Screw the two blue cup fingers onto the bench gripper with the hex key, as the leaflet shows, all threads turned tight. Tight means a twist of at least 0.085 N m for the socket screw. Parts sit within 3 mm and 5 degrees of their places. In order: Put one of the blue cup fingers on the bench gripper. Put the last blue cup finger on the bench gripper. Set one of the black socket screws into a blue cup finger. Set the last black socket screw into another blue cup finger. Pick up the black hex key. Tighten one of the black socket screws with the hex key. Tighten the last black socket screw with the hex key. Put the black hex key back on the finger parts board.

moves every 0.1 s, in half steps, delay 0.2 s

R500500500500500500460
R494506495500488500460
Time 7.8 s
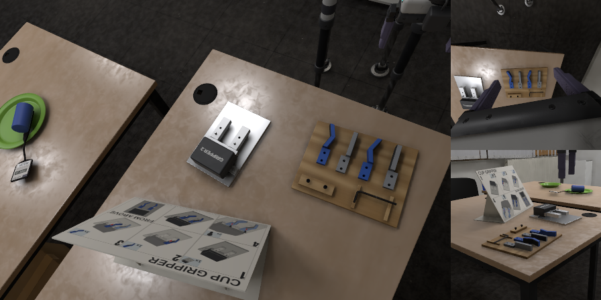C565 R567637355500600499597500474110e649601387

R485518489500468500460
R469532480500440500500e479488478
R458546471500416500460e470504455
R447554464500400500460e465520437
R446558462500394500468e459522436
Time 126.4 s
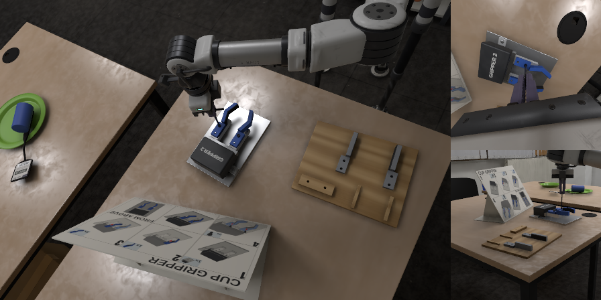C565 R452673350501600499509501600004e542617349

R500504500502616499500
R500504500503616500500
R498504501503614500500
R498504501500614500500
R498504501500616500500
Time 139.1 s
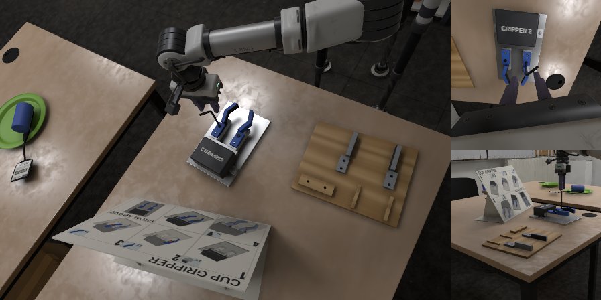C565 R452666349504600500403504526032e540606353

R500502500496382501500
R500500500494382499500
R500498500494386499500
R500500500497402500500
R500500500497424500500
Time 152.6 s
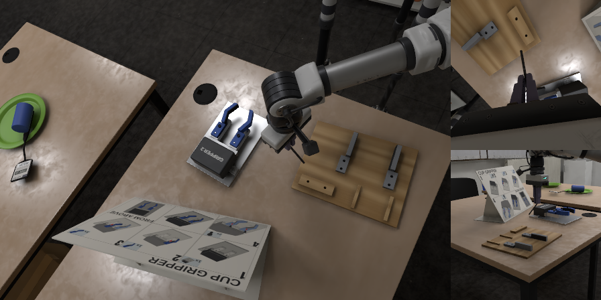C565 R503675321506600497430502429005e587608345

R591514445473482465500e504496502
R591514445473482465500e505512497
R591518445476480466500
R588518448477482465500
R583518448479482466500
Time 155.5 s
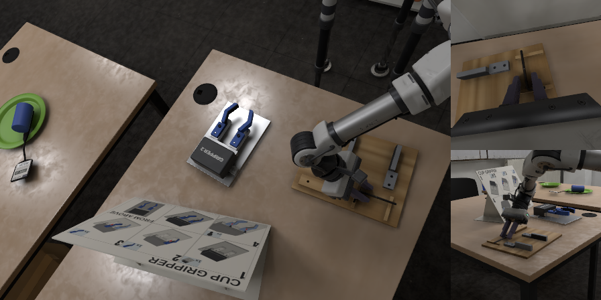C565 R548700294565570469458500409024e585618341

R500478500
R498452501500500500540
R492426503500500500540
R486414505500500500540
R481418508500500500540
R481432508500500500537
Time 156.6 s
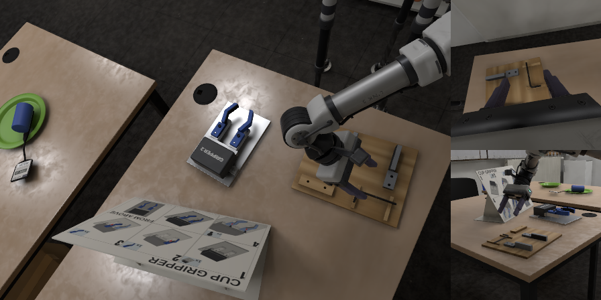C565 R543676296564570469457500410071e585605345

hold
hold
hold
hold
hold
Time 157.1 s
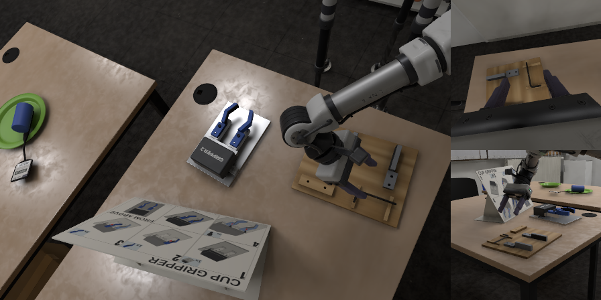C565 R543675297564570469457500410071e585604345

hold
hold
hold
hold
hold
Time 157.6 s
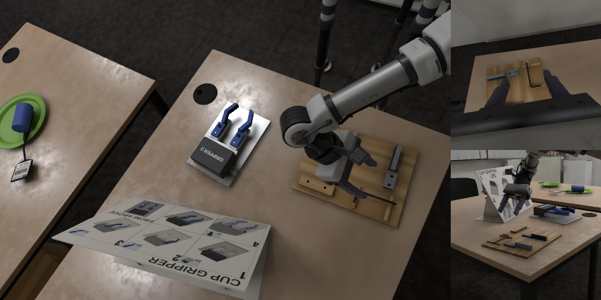C565 R543675296565570469457500410071e585604345

done
